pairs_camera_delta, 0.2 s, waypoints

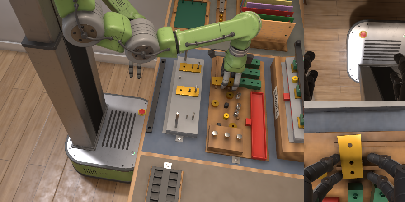R 273 -75 1073, 1 56 83, 16 -82 55, 44, tips 18 -30 147, 18 30 147, -18 30 147, -18 -30 147. L -66 -178 1438, 1 56 83, -16 82 -55, 126, tips 18 74 147, 18 -74 147, -18 -74 147, -18 74 147. Base. Camera 1692, -1 -56 -83

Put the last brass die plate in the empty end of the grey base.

R: position x=+0 y=+0 z=+0 rotation rx=+0.1 ry=+0.0 rz=+0.0 grip=-1 thumb thumb_x=+0 thumb_y=+0 thumb_z=+0 index index_x=+0 index_y=+0 index_z=+0 middle middle_x=+0 middle_y=+0 middle_z=+0 ring ring_x=+0 ring_y=+0 ring_z=+0 | L: position x=+0 y=+0 z=+0 rotation rx=+0.0 ry=+0.0 rz=+0.0 | base forward=+0 left=+0 turn_left=+0.0
